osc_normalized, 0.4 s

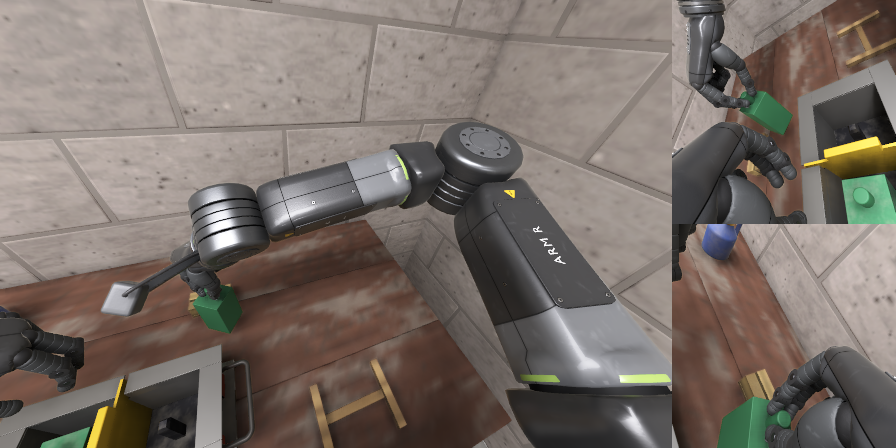R 464 69 167, 0 0 -100, 81 59 0, 7, tips 15 34 124, 23 55 125, 6 57 125, -10 40 59, -21 40 54. L 372 250 176, 0 0 -100, -35 94 0, 29, tips 15 -25 124, 24 -69 126, 6 -69 125, -10 -40 66, -22 -39 60. Base. Camera 183 -32 528, 69 -32 -65, -36 -93 8

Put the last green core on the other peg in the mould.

[-0.293, 0.154, 0.342, -0.002, -0.002, 0.289, 1.00, 0.000, 0.000, 0.000, 0.000, 0.000, 0.000, 0.000, 0.000, 0.000, -0.003, 0.005, -0.009, -0.003, 0.009, -0.017, 0.014, -0.001, -0.001, 0.000, 0.001, 0.048, 0.39, 0.000, 0.000, 0.000, 0.000, 0.000, 0.000, 0.000, 0.000, 0.000, 0.000, 0.000, 0.000, 0.000, 0.000, 0.000, 0.000, 0.000, 0.000]
